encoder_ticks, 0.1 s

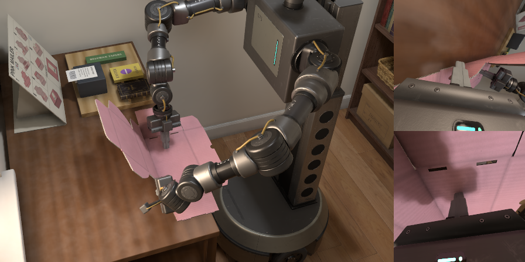R joints 87 1 -107 82 -58 1 76, 516 50 797, 2 25 -97, -100 -9 -5, 0. L joints 88 43 -123 72 -21 43 -40, 605 273 816, 5 -72 -69, -1 -69 72, 0. Torso joints 684. Base. Camera 871 1309 2096, -26 -68 -69, -94 34 2
3042,2060,826,2983,1394,2056,2916,0,3052,2537,648,2871,1805,2536,1588,0,684,0,0,2048

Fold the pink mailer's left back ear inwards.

3033,2057,819,2970,1399,2055,2907,0,3090,2615,665,3087,1794,2313,1622,0,683,0,0,2048
